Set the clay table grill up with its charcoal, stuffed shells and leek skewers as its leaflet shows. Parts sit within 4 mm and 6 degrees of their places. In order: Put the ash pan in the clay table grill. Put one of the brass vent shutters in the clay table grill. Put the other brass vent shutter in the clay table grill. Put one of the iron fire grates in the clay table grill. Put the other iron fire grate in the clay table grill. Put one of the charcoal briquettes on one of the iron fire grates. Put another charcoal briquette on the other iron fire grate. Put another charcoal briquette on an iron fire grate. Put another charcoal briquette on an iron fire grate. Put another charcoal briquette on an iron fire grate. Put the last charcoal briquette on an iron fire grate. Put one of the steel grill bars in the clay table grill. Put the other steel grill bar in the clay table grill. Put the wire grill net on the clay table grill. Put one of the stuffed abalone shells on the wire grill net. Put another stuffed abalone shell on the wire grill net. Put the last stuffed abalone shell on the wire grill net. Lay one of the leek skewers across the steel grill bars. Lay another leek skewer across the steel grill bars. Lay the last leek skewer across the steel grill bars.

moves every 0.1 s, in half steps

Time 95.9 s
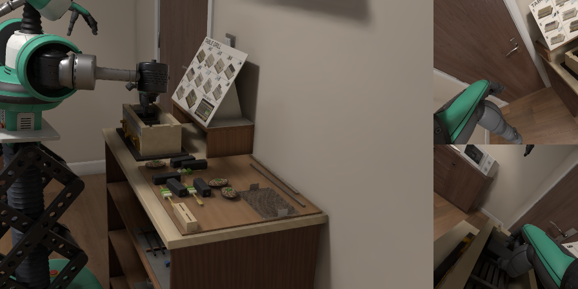C520 R431648755489596526464472589013t515527624i516567625m507545562r490543556l478542550e454586641 L356581821500600500416500446096t515512623i521394624m504394625r487393622l472396602e271568768

R500512500
hold
hold
hold
Rt501507499i501493499
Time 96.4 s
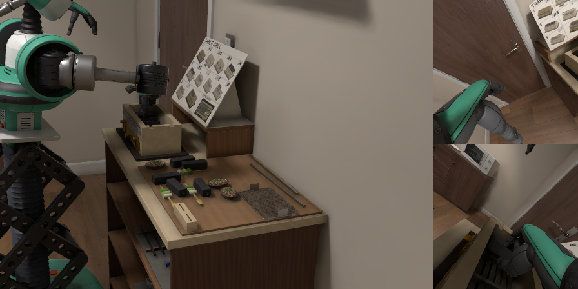C520 R431650755489596526464472589013t515527624i516567625m507545562r490543556l478542550e454587642 L356581821500600500416500446096t515512623i521394624m504394625r487393622l472396602e271568768

Rt500501500i500499500
Rt500499500i500501500
Rt500499500i500501500
hold
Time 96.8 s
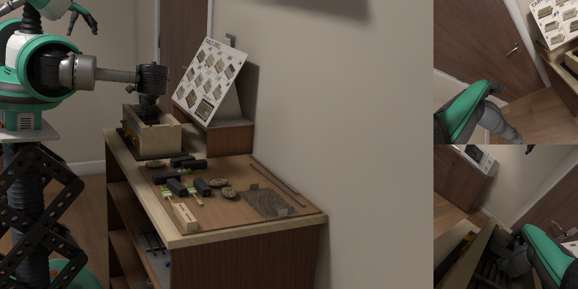C520 R431650755489596526464472589016t515525624i516569626m507545562r490543556l478542550e454587642 L356581821500600500416500446096t515512623i521394624m504394625r487393622l472396602e271568768

hold
R499498498503500501500
R499498498508500503500i500500499
R500494496516500507500
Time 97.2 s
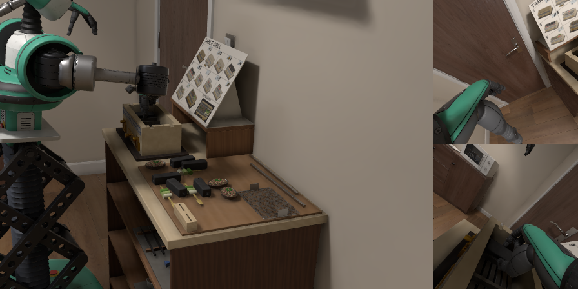C520 R431649755488595528464470588016t515525624i516569626m507545562r490543556l478542550e454588640 L356581821500600500416500446096t515512623i521394624m504394625r487393622l472396602e271568768

R500490496523500510500
R502490495526500511500t500499500m500499502r500499502l500499501
R500494500521500509500m500499506r500498504l500499503
R499496503513500506500m500500507r500499503l501498506
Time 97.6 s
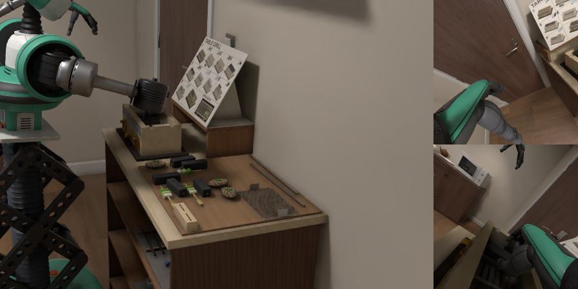C520 R430648755482589542467454583016t515525624i516569625m507544565r490542558l478541552e453599634 L356581820500600500416500446096t515512623i521394624m504394625r487393622l472396602e271568768

R498496505t500499500i499501501m500500506r500499506l501499504
R499490503m500500506
R500478500r500500504l500500502
R504458490r500500502
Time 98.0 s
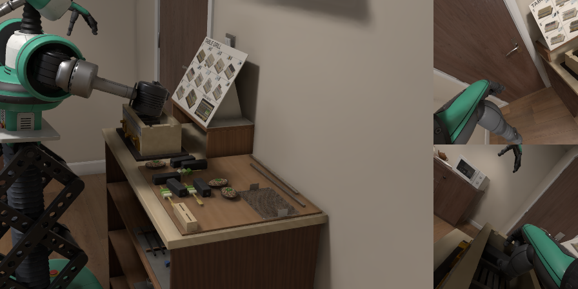C520 R430645756481588544468452581018t515524624i515570626m507544573r490541563l478540556e453600633 L356581821500600500416500446096t515512623i521394624m504394625r487393622l472396602e271568768

R509436479r500500502l500500502e514456477
R518426458l500500502e514450455
R531430432e510460427
R544448405497506499500r500499501e502466402
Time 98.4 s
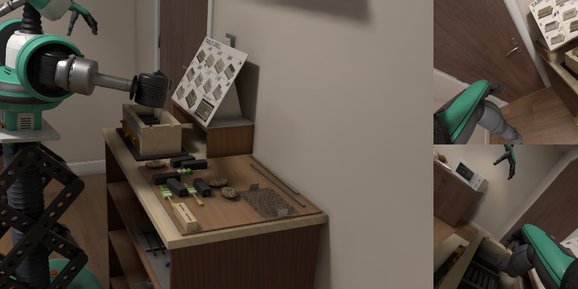C520 R434632748482588544468452581018t515524624i515570626m507544574r490541565l478540559e455591625 L356581821500600500416500446096t515512623i521394624m504394625r487393622l472396602e271568768

R552470387493516499500l501499501e493462386
R554488377487528499500e484448379
R556500376482542499500e473436384
R554508377478550498500e463434392
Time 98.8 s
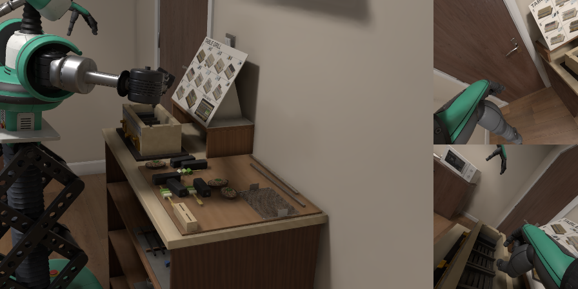C520 R445629725491591540482459589018t515524624i515570626m507544574r490540566l479539560e452582601 L356581820500600500416500446096t515512623i521394624m504394625r487393622l472396602e271568768

R554510377476554499500e453456398
R554518377475556502500e447488405
R557518378475558503500e443504413
R559524377474558506500e443510424
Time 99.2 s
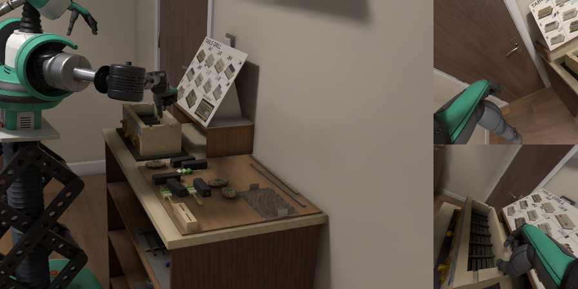C520 R455631704503596529513471595018t515524624i515570626m507544574r490540566l479539560e442577582 L356580821500600500416500446096t515512623i521394624m504394625r487393622l472396602e271567768

R561526379475558508500
R560526381476558510500
R559530379477558512500
R559530377479556513500
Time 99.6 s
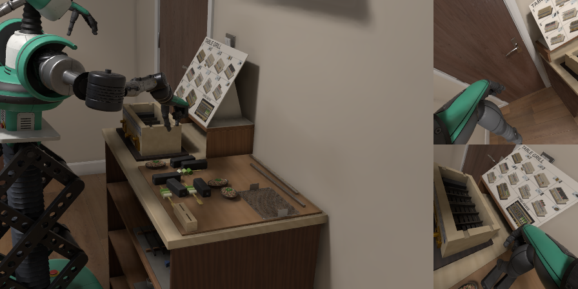C520 R468637676504599510555489583018t515524624i515570626m507544574r490540566l479539560e431580569 L356581821500600500416500446096t515512623i521394624m504394625r487393622l472396602e271568768

R562532376480556515500
R563534378481556516500
R563538378482558520500
R561538379486552519500
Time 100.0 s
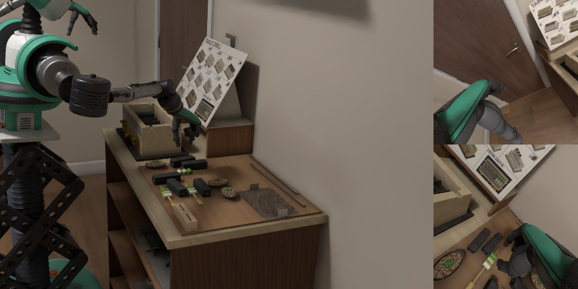C520 R480643652495600498582506557018t515524624i515570626m507544574r490540566l479539560e423581564 L356581820500600500416500446096t515512623i521394624m504394625r487393622l472396602e271568768

R560540377489542515500
R557540380493528509500e471510486
R553542384495514504500e471510486
R545536402e476510488
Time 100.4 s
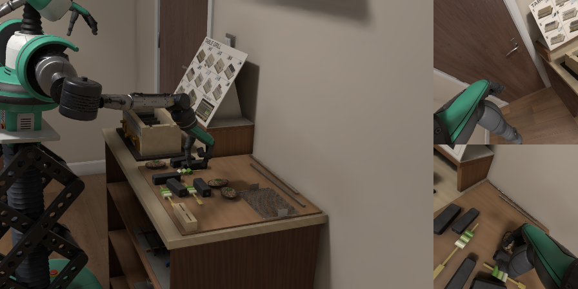C520 R490650631486599495591515538018t515524624i515570626m507544574r490540566l479539560e418583560 L356581820500600500416500446096t515512623i521394624m504394625r487393622l472396602e271568768

R534524430
R519516460
R509506484
hold
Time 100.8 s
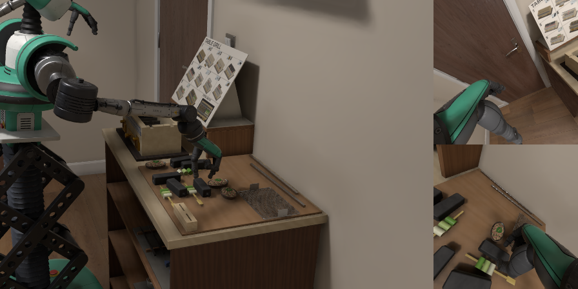C520 R496655618486599495592515537018t515524624i515570626m507544574r490540566l479539560e416583559 L356581820500600500416500446096t515512623i521394624m504394625r487393622l472396602e271568768

hold
hold
R498508501t500496500i500503499
R498518501
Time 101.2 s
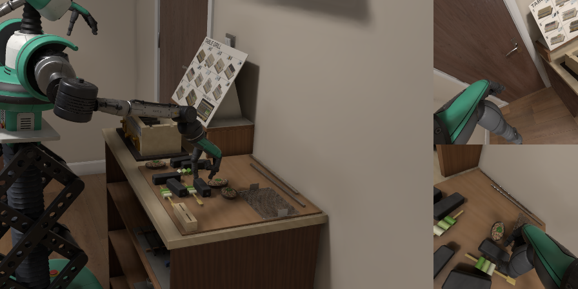C520 R496656618486599495592515537020t515522624i515572625m507544574r490540566l479539560e416583559 L356581820500600500416500446096t515512623i521394624m504394625r487393622l472396602e271568768

R500532500t500497500
R501536502i500501500
R500532500
R500520500
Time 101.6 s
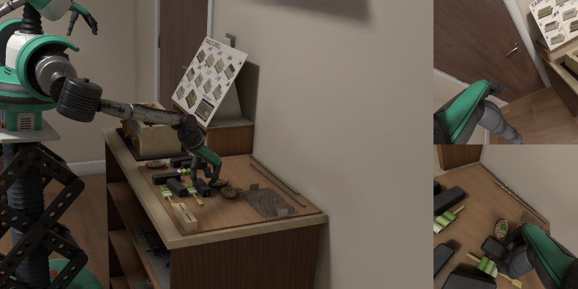C520 R496663618486599495592515537023t515520624i515573625m507544574r490540566l479539560e418583560 L356581820500600500416500446096t515512623i521394624m504394625r487393622l472396602e271568768

R500508500
hold
R500500500
R500500500
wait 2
Rt500503500i500498500
Rt500505500i500496500
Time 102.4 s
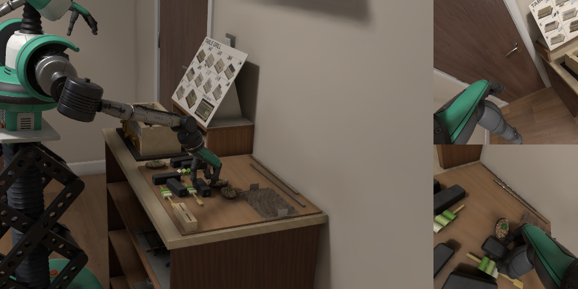C520 R496663618486599495592515537022t515521624i515573625m507544574r490540566l479539560e418583561 L356581820500600500416500446096t515512623i521394624m504394625r487393622l472396602e271568768

Rt500505500
Rt500504500i500496500
Rt500504500i500496500
Rt500501500
Rt500502500i500498500
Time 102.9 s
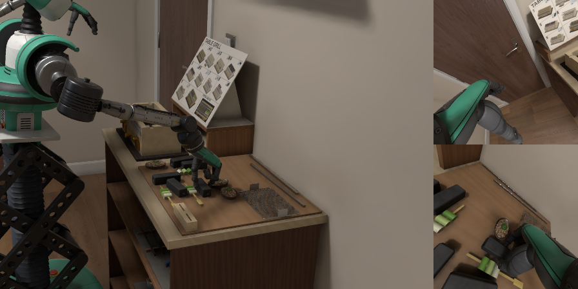C520 R496663618486599495592515537015t515526625i515568625m507544574r490540566l479539560e418583561 L356581820500600500416500446096t515512623i521394624m504394625r487393622l472396602e271568768

Rt501508498i501493498m500500499r500501498l500500498
Rt501513497i502488497m500500497r500500497
Rt501514496i502487497r500500497l501500497
R500498500t501514496i502487497m500500497r500500497
R500492500m500500497r500500497l501501497
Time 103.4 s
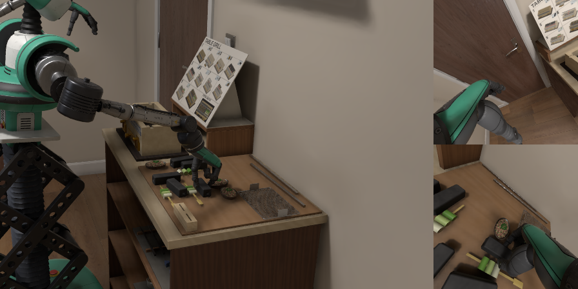C520 R496663618486599495592515537013t515528624i516568625m507544570r490540562l479539556e418583561 L356581820500600500416500446096t515512623i521394624m504394625r487393622l472396602e271568768

R499484503i501486496m500500497r500500497
R494468513500494500500t501513497m500500497r500500497l500500498
R486452529501486502500m500500497r500500497l500500498
R474442558499470503500
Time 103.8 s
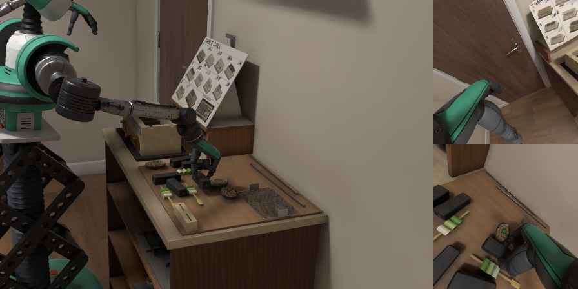C520 R494656622486599494589515543013t515527624i515567625m507544566r490540559l479540553e417583560 L356580820500600500416500446096t515512623i521394624m504394625r487393622l472396602e271568768

R462440582498458505500m500500497r500501498l500501498
R453444598496450506500
R451448604494448507500
R449450609494446507500m500501499r499501499l500501499
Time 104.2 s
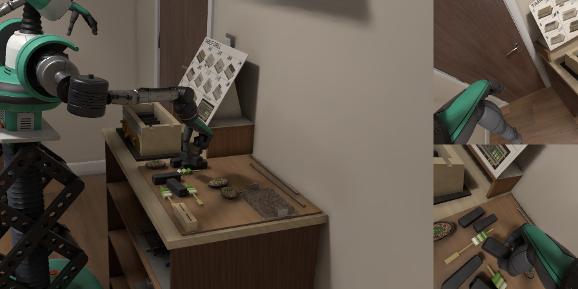C520 R485646641486598486569520569013t515527624i515567625m507544564r491541557l479541552e423581563 L356581820500600500416500446096t515512623i521394624m504394625r487393622l472396602e271568768

R447452610494446507500
R447456610495446504500
R447458610495446504500r500502499e564476558
R448460611495448504500e569466569
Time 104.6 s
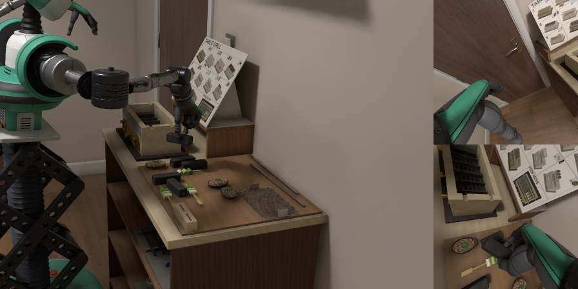C520 R474637662490597477538525589013t515527624i515567625m507545563r490542556l478541551e435578573 L356580820500600500416500446096t515512623i521394624m504394625r487393622l472396602e271568768

R446462612493448503500
R443470611493448503500
R444468613494446502500
R444476613494446502500
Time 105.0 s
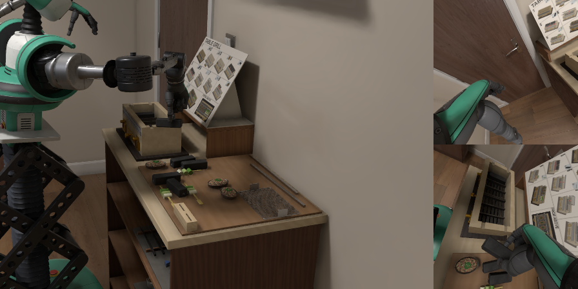C520 R464630685499595470503530595013t515527624i515567625m507545563r490543556l478541551e447572591 L356581821500600500416500446096t515512623i521394624m504394625r487393622l472396602e271568768

R444480613494446500500
R444492608496450500500e533482614
R449502598495454498500e522486608
R463510573497464499500e513498585
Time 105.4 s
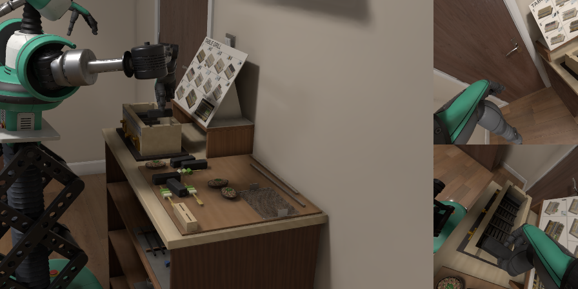C520 R453629705510594467471535589013t515527624i515567625m507545563r490543556l478541551e455568614 L356581821500600500416500446096t515512623i521394624m504394625r487393622l472396602e271568768

R476514546497474499500e506504553
R490510519
R498504505
hold
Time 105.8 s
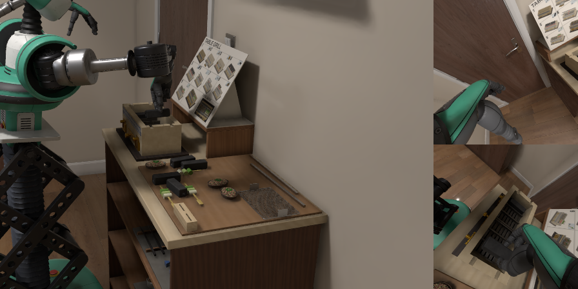C520 R451631709513594467464535586013t515527624i515567625m507545563r490543556l478541551e455568622 L356581820500600500416500446096t515512623i521394624m504394625r487393622l472396602e271568768

hold
hold
R501506497501500502500
R502514495500498504500
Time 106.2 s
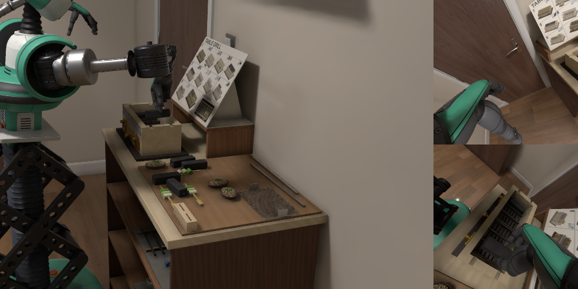C520 R451632709512594467464535587013t515527624i515567625m507545563r490543556l478541551e455569622 L356581821500600500416500446096t515512623i521394624m504394625r487393622l472396602e271568768

R503530492
R503544492500500504500t500513496
R503554492499500503500
R502556495
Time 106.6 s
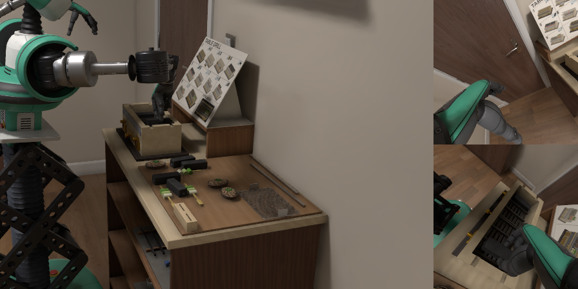C520 R452641708510594467463535586013t515527624i515567625m507545563r490543556l478541551e456573621 L356581820500600500416500446096t515512623i521394624m504394625r487393622l472396602e271568768

R501548497e501512502
R499536498
R500522500
R500514500
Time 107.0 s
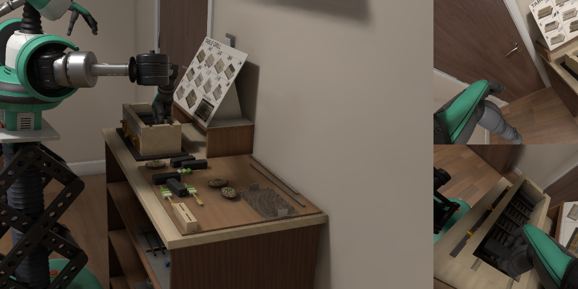C520 R452648707510594467463535586013t514527624i515567625m507545563r490543556l478541551e456575622 L356581821500600500416500446096t515512623i521394624m504394625r487393622l472396602e271568768

hold
R500500500
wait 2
Rt500507499i501493499
Rt499500500i500499500
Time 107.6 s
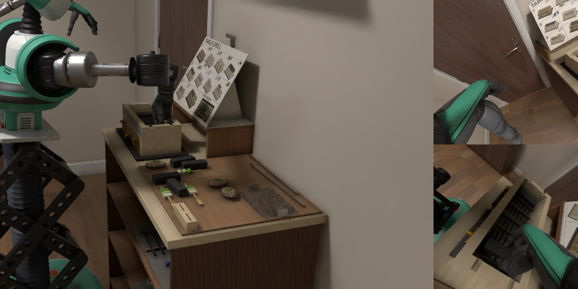C520 R452648707510594467463535586014t514527624i515568625m507545563r490543556l478541551e456576622 L356581821500600500416500446096t515512623i521394624m504394625r487393622l472396602e271568768

R500498500496500500500t500499500i500501500
R498498501490500496500t500499500i500501500
R499498503484500493500t500498500m500499502r500499501l500499501
R499496503479500491500t501498500m500499505r500500503l501498503
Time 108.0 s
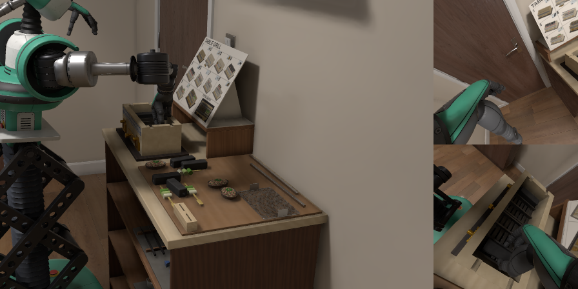C520 R452648707512591461464541584016t514526624i515569625m507545564r490543556l478541551e456575625 L356581820500600500416500446096t515512623i521394624m504394625r487393622l472396602e271568768

R500496500482500492500t501498500m500498507r500499504l500498505
R501496497490500496500m499499507r500497504l500499503
R500494496r500498505l500500502
R499486498r500499505l501500502
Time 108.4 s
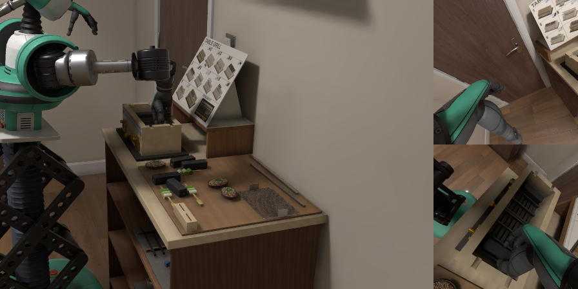C520 R452647707515587454465549580017t515524624i515570625m506543572r490540562l478539555e456573629 L356581821500600500416500446096t515512623i521394624m504394625r487393622l472396602e271568768

R499472503m500501502
R497452508l500500502
R497436499503500501500r500500501l500500502
R501428480507500501500m500500501e497470460
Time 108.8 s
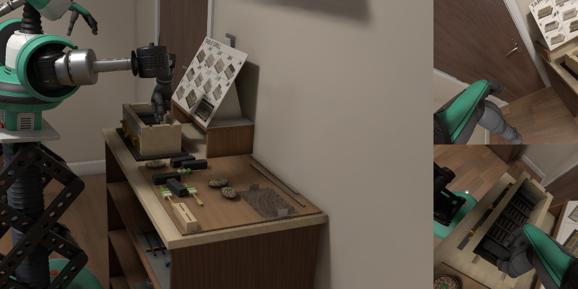C520 R452639708515588454465548580017t515524624i515570625m506543573r490540565l478539558e456570628 L356581821500600500416500446096t515512623i521394624m504394625r487393622l472396602e271568768

R507438448513500506500m500500501e495476418
R514458412520500507500
R520484382523500510500l500500501
R521502371525500509500
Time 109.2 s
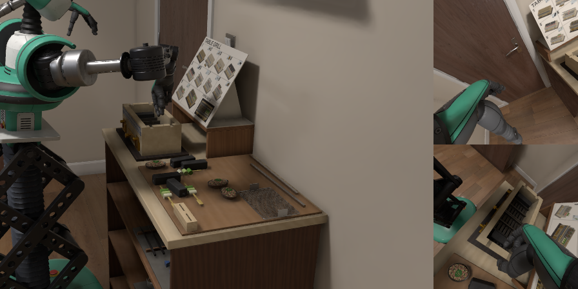C520 R454630693512593466463536586017t515524624i515570625m506543574r490540566l478539559e453569607 L356581821500600500416500446096t515512623i521394624m504394625r487393622l472396602e271568768

R522516366525500509500
R521524369525500509500
R519530370521500509500
R520534373515500505500
